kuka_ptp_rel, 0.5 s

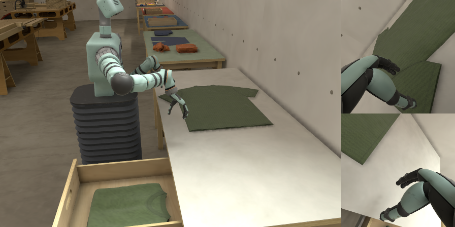R joints 28 86 -37 130 82 -96 99, 368 -364 953, -26 -8 -96, 93 -31 -22, 66, tips 13 2 106, 18 78 106, 4 82 105. L joints 2 8 -11 134 37 -116 53, 377 193 900, 0 0 -100, -100 0 0, 66, tips 13 -1 105, 18 -78 106, 4 -80 106. Torso joints 297. Base. Camera 203 -1633 1594, 9 89 -44, 99 -12 -2

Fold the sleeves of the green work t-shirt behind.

R: PTP_REL {A1 2.19, A2 -16.10, A3 -5.02, A4 -8.56, A5 -19.63, A6 8.42, A7 -8.81}
R: GRIP(55.6)
R: SET_thumb({thumb_x 0.1, thumb_y 4.4, thumb_z -1.0})
R: SET_index({index_x 0.0, index_y -6.6, index_z -0.9})
R: SET_middle({middle_x 0.1, middle_y -6.2, middle_z -0.2})
L: PTP_REL {A1 -4.44, A2 5.18, A3 -0.95, A4 0.51, A5 -1.19, A6 6.93, A7 -0.04}
L: GRIP(48.9)
L: SET_thumb({thumb_x 0.1, thumb_y -7.5, thumb_z 0.7})
L: SET_index({index_x 0.0, index_y 6.7, index_z 0.3})
L: SET_middle({middle_x 0.1, middle_y 6.0, middle_z -0.1})
